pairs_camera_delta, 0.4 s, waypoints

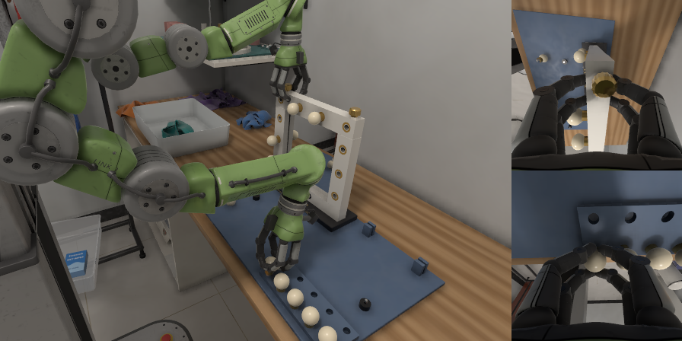R 36 219 741, -26 90 34, 52 43 -74, 0, tips 22 -7 143, 18 9 144, -18 3 141, -18 -6 143. L 104 -229 974, 3 85 52, 83 -31 46, 26, tips 19 23 145, 18 -19 143, -18 -19 143, -18 23 145. Base. Camera 1391, 2 -87 -50

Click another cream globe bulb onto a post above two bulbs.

R: position x=-1 y=+1 z=+1 rotation rx=-0.1 ry=-0.2 rz=+0.3 grip=-1 thumb thumb_x=-3 thumb_y=+31 thumb_z=-23 index index_x=+0 index_y=-46 index_z=-40 middle middle_x=+0 middle_y=-38 middle_z=-34 ring ring_x=+0 ring_y=+43 ring_z=-38 | L: position x=+0 y=+12 z=+7 rotation rx=-0.2 ry=-0.3 rz=+0.2 grip=-14 thumb thumb_x=+0 thumb_y=-40 thumb_z=-23 index index_x=+0 index_y=+47 index_z=-33 middle middle_x=+0 middle_y=+47 middle_z=-32 ring ring_x=+0 ring_y=-51 ring_z=-35 | base forward=+0 left=+0 turn_left=+0.0
